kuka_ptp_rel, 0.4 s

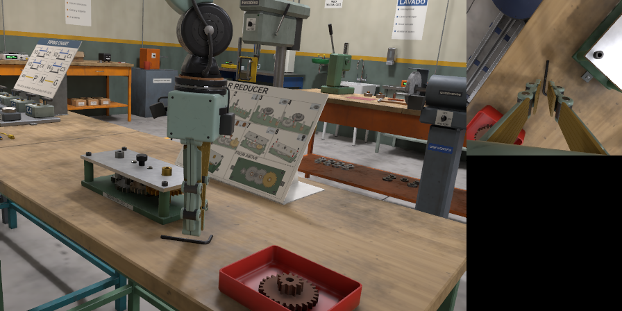R joints 35 32 122 0 26 -157, 548 -361 46, 0 0 -100, 85 53 0, 17. Torso joints 81. Base. Camera 37 -883 356, 74 63 -24, 66 -75 7

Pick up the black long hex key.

PTP_REL {A1 -0.06, A2 0.55, A3 -0.03, A4 0.02, A5 -0.52, A6 0.04}
